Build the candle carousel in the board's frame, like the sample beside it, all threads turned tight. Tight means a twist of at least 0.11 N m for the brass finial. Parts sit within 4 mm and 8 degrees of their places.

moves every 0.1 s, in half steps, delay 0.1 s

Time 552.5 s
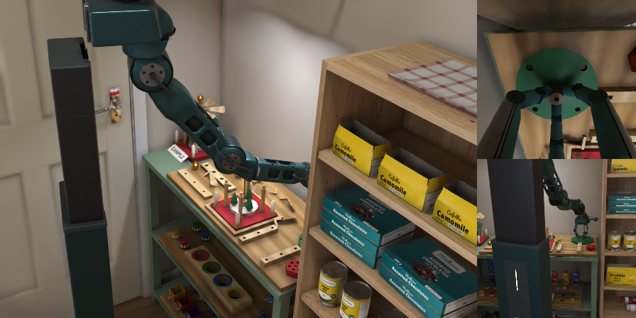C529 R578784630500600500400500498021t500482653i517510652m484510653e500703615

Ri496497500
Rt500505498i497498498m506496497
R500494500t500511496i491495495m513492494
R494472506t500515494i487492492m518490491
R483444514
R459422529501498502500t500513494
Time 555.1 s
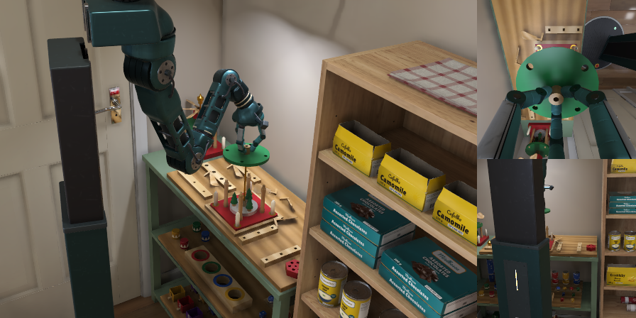C529 R515727669500600500400500496017t500483653i514508652m486508653e469714629

hold
Ri482489489m520487487
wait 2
R499502503502498499500i482489489m520487487
R499506503506496499500i482489489m520487487
R500510500506496499500i482489489m520487487
R502510499506498499500i482489489m520487487
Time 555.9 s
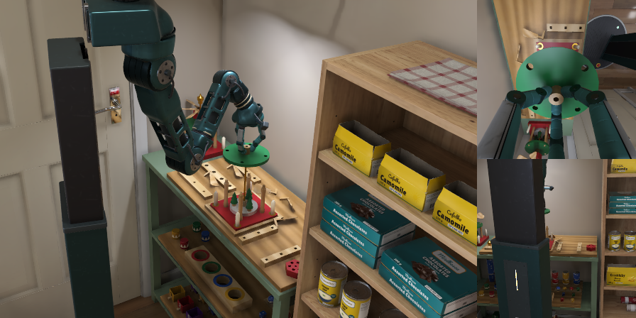C529 R515728670501600503400501494017t500483653i514508652m486508653e468715629

R500512500i482489489m520487487
R500516500i482489489m520487487
R500520500i482489489m520487487
R500520500i482489489m520487487
R500512500i482489489m520487487
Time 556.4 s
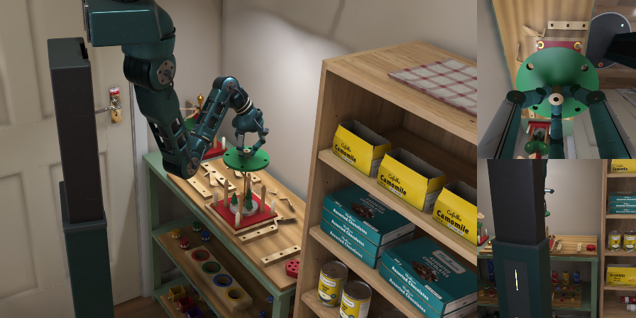C529 R515732670501600505400501494017t500483653i514508652m486508653e466716625

Ri482489489m520487487
R500500500i482488489m520486487
Ri482488489m520486487
Ri482488489m520486487
Ri482488489m520486487
R499504498i482488489m520486487
R499524498i482488489m520486487
R500548500i482488489m520486487
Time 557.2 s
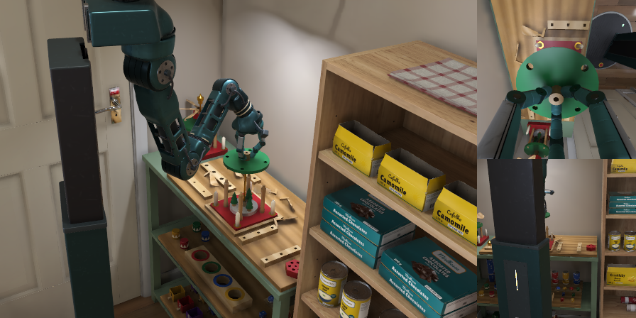C529 R515733670501600505400501494017t500483653i514508652m486508653e466717624

R500568500i482488489m520486487
R500574500i482488489m520486487
R499564498i482488489m520486487
R499550498i482488489m520486487
R500536500i482488489m520486487
